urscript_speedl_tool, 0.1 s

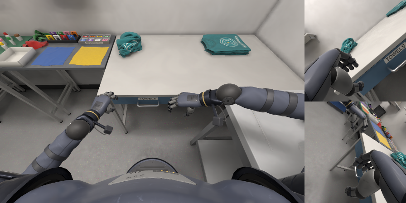R 124 474 258, -16 99 5, -94 -16 31, 57, tips 14 11 124, 21 83 126, 4 83 125, -13 83 122, -28 85 110. L -203 502 326, 15 84 52, -21 54 -81, 39, tips 15 -20 124, 21 -74 126, 4 -74 125, -12 -75 121, -27 -77 109. Base. Head 0 56. Camera 1375, 0 83 56, 100 0 0

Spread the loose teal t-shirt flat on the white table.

speedl(in_tool([-0.003, -0.021, -0.027, -0.11, 0.12, -0.65]), a=5) # right
rq_move(103) # right
set_thumb([0.000, 0.000, 0.000]) # right
set_index([0.000, 0.000, 0.000]) # right
set_middle([0.000, 0.000, 0.000]) # right
set_ring([0.000, 0.000, 0.000]) # right
set_little([0.000, 0.000, 0.000]) # right
speedl(in_tool([-0.022, -0.103, -0.070, -0.46, -0.12, -0.21]), a=5) # left
rq_move(128) # left
set_thumb([-0.001, 0.010, 0.000]) # left
set_index([0.000, -0.010, 0.000]) # left
set_middle([0.000, -0.013, 0.000]) # left
set_ring([0.000, -0.015, 0.000]) # left
set_little([0.000, -0.015, 0.000]) # left
set_base([0.000, 0.000, 0.00])
set_head([0.00, 0.00])
